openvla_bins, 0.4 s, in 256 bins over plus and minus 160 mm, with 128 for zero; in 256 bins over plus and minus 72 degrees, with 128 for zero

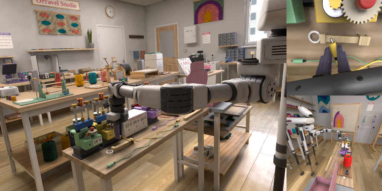R -115 188 916, 2 97 24, 47 -22 85, 12. Camera 445, -7 -98 -21

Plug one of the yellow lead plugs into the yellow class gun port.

117 130 126 129 146 132 0
